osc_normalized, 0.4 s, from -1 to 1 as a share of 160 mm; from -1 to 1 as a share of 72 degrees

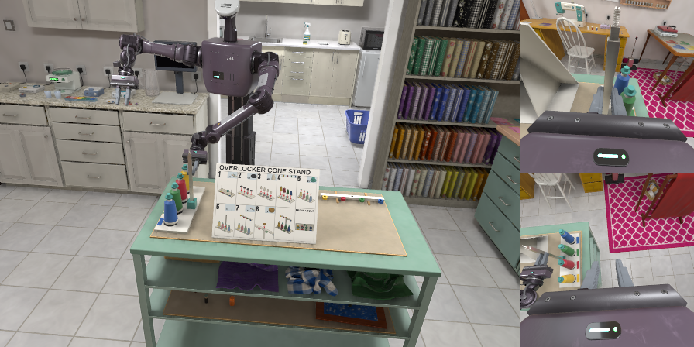R 605 -298 1273, 56 14 -82, 26 -97 1, 30. L 633 50 1004, 91 24 -34, 26 -97 0, 13. Base. Camera 1989 817 1808, -84 -27 -46, -33 94 4

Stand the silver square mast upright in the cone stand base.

[0.000, 0.000, 0.000, 0.000, 0.000, 0.000, 0.45, 0.000, 0.004, -0.063, 0.000, 0.002, -0.003, 1.00, 0.000, 0.000, 0.000]
